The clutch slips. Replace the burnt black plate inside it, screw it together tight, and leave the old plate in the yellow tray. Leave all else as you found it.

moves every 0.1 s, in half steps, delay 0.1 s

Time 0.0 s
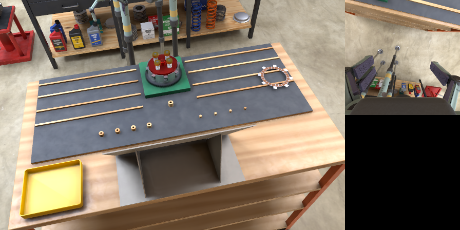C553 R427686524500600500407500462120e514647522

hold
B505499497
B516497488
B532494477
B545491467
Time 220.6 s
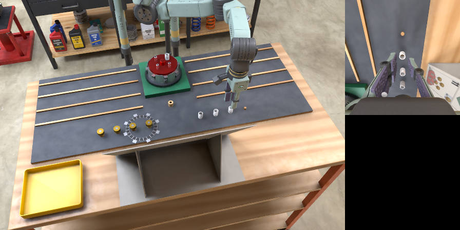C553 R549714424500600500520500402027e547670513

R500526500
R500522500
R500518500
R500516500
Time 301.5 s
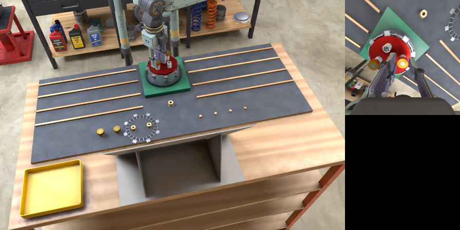C553 R478697465500600500446500416030e545653524

R500498500500382500500e500500500
R500500500500382500500e502502498
R500500500500384500500e500498502
R500500500500386500500e498494504
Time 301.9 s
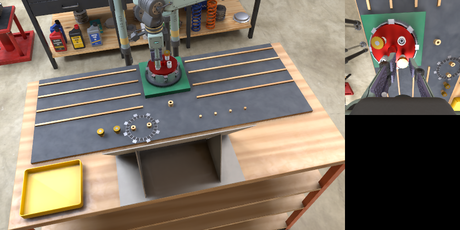C553 R478697465500600500526500403030e545652524

R500500500500386500500e500502500
R500500500500384500500e502504498
R500500500500384500500e500498502
R500500500500384500500e498494504
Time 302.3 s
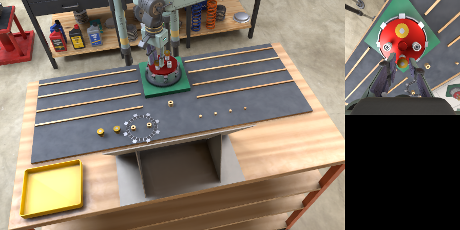C553 R478697465500600500593500463030e544652524

R500500500500386500500e500500500
R500500500500390500482e500500500
R500500500500426500500e500498502
R500500500500468500500
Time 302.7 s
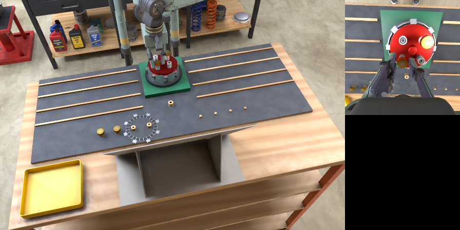C553 R478697465500600500592500539025e544651525

R500500500500534500500
R500500500500586500500
R500500500500610500500
R500500500500616500500e506536476
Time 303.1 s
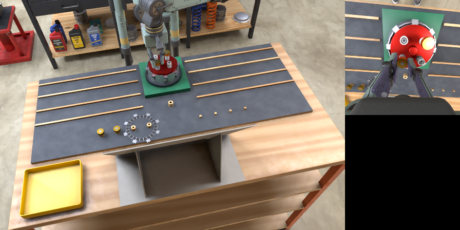C553 R478697465500600500600500507023e546659519

R500500500500616500500e502512492
R500500500500616500500e500502498
R500500500500618500500e500502498
R500500502500616500500e500500502
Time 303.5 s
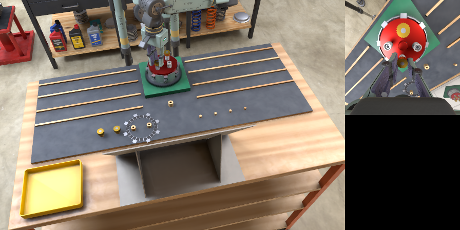C553 R478697465500600500572500431022e547661518

R500500502500618500500e500494506
R500500502500618500500e500500500
R500500500500616500500e502504498
R500500500500616500500e500500500
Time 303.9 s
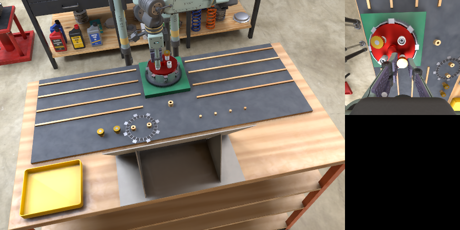C553 R478697465500600500496500400022e547661518

R500500500500616500500e500500500
R500500500500618500500e500498502
R500500500500616500500e500500500
R500500500500618500500e500498502
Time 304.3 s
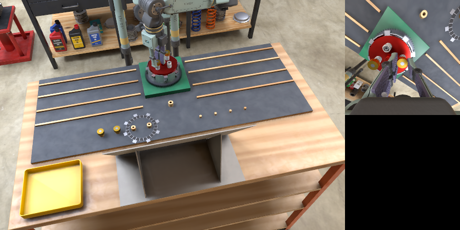C553 R478697465500600500423500436022e547661518

R500500500500616500500e500496504
R500500500500616500500e500506496
R500500500500616500500e500506496
R500500500500612500500e502518488
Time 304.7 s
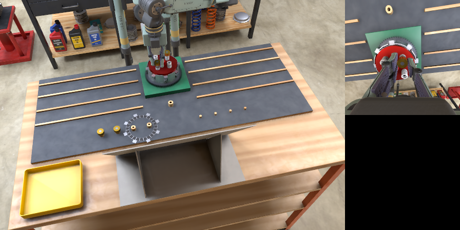C553 R478697465500600500401500513022e547662518

R500500500500572500500
R500500500500530500500
hold
hold
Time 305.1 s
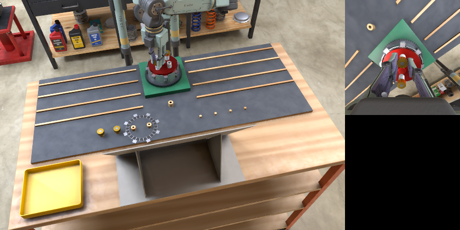C553 R478697465500600500415500553022e547664516

R500500500500500500510
R500500500500500500508
hold
hold
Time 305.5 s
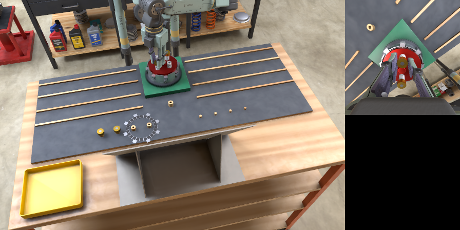C553 R478697465500600500415500553030e547664516

R500496500
R500482500
R500468498
R492460488500490500500
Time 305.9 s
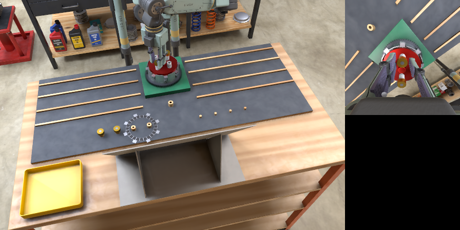C553 R478695465500600500415500553031e546663516

R483464474500474500500
R469482449500450500500
R459502429500430500500e455442465
R456516423500422500500e451450457
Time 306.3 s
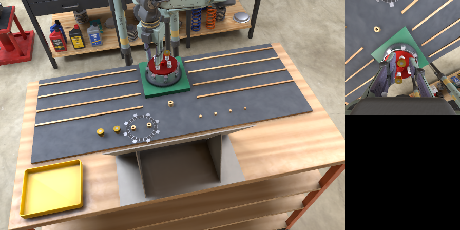C553 R475689459500600500407500536031e542656513

R456520425498420500500e457482443
R457526429498412500500e463516429
R461530433498408500500e465516437
R459534429498404500500e461520435
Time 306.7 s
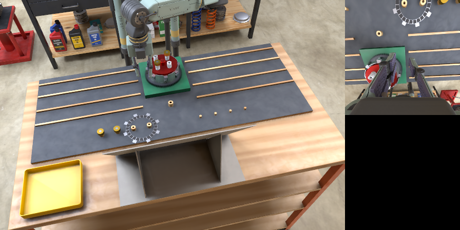C553 R465694442500600501404501471031e531652498

R452536419498398500500e449512433
R446542413498398502500e441512433
R448540413498400500500e439522433
R448540413498398500500e433522435
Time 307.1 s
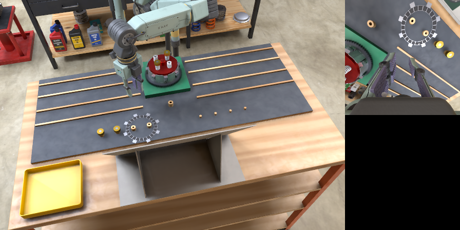C553 R456700427500600501440501420031e522654487

R450542415498402500500
R454538421498408500500
R459532431498420500500
R469524449498442500500
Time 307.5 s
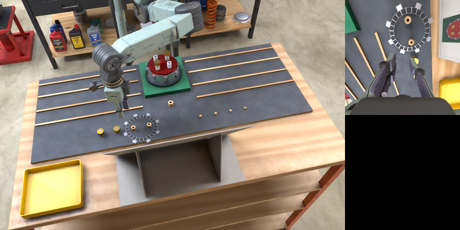C553 R446708410500600501506501400031e508657474

R479516466498462500500
R490508482498480500500
hold
hold
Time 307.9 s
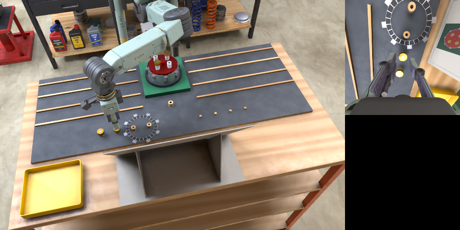C553 R441712402500600501536501407031e500659470

hold
R500514500
R500526500
R500530500
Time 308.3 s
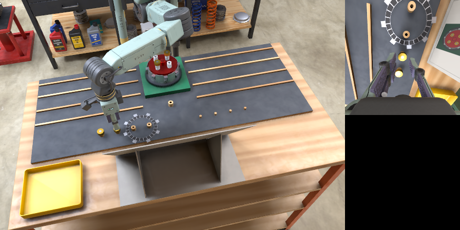C553 R441713402500600500537500407031e500660470

R500524500
R500520500
R500518500
R500516500
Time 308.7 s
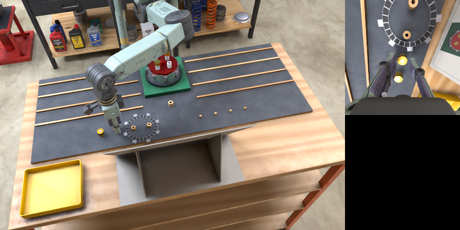C553 R441718402500600500536500407031e501661469

R500514500
R500510500
hold
hold
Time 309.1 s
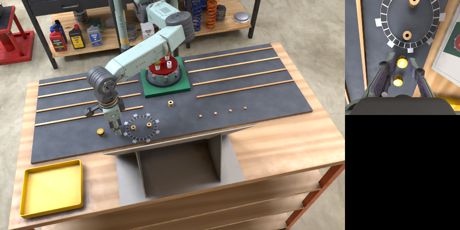C553 R441721402500600500537500407031e501663469

R500498500500500500481
hold
hold
hold
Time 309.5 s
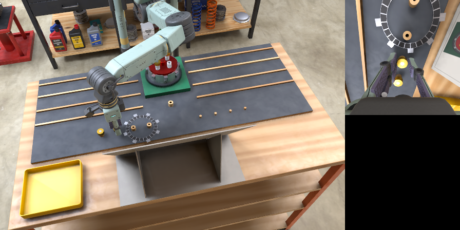C553 R441721402500600500537500407024e501663469

hold
hold
hold
hold
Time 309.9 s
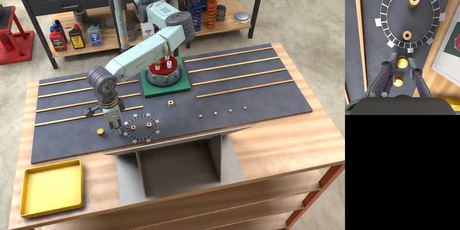C553 R441721402500600500537500407023e501663469

R500482500
R500462502
R504444512
R512444524500494500500
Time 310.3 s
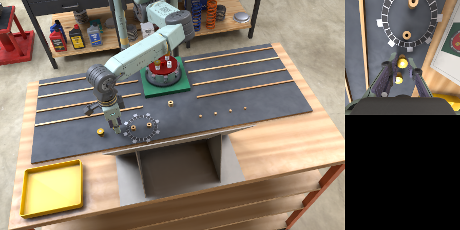C553 R441716402500600500536500407023e501660470

R519452538500462500500e534482525
R527464555500428500500e547486531
R534466575502406500500e561488541
R542458591502396500500e571490551
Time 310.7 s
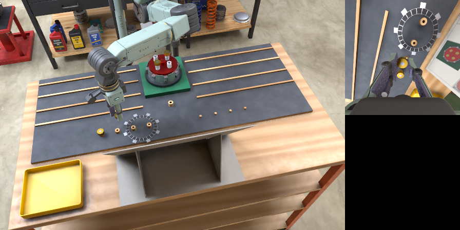C553 R446706412500600499566499425023e511655477

R546454599502392500500e573486561
R550454603502388500500e571484567
R548454601502392500500e563480571
R544458597502394500500e557490567
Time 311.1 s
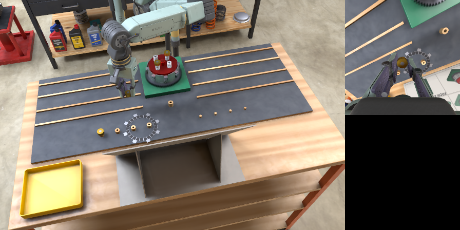C553 R455697432500600499600500493023e526652491

R538464585502392500500e545482567
R535470573504394502500e537488557
R536470577504402502500e535482567
R542470589502410500500e540490577
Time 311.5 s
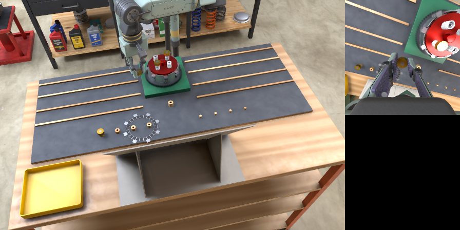C553 R463690449500600499577501563023e535649505

R546472599502412500500e542492591
R546476601502410500500e536484607
R538486581504418500500
R527496561504430500500e514488574
